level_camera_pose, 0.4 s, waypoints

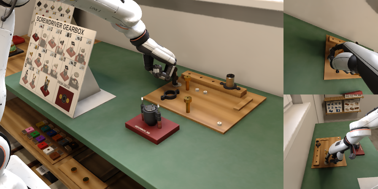R 3 528 1009, -16 99 -6, 93 17 32, 0, tips 47 111 134, 41 156 172, 8 57 91, -14 53 84, -31 53 77. Base. Camera 566, -4 49 87, 100 8 0
R501632502484599494593517532000t500500500i500500500m500500500r500500500l500500500 B500500500

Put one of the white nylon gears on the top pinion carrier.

R503622502492600497594509533000 B501500500
